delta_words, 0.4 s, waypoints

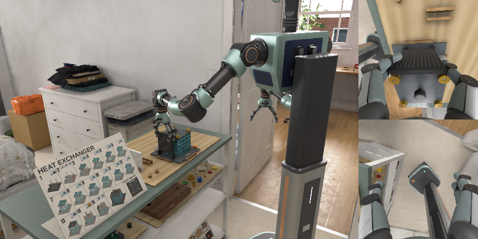R 528 632 1732, 0 100 -1, 98 0 -22, 126, tips 0 -80 143, 12 78 144, -12 79 144. L -99 612 1443, 4 100 2, -75 2 66, 87, tips 0 57 145, 12 -40 147, -12 -56 147. Base. Camera 759, -1 33 94, 100 3 0

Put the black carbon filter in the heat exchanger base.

R right 0 tipaway 0t500501500i500500500m500500500 L down 7 away 1 close 15t500492501i500500500m500514501 B500500500
